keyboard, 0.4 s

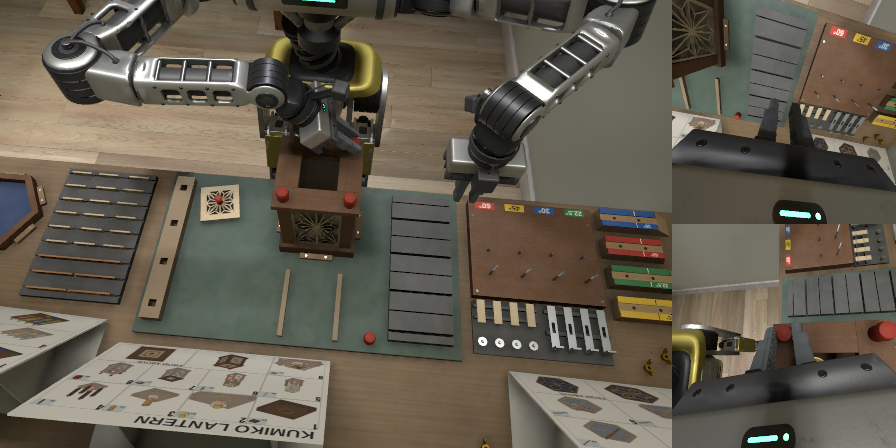R 49 686 520, 67 74 5, 9 -1 -100, 22. L 239 663 395, 0 100 -1, 100 0 -8, 16. Base. Camera 1746, 2 89 45, 100 -3 0

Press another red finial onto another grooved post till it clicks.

R> a1 f9 x21
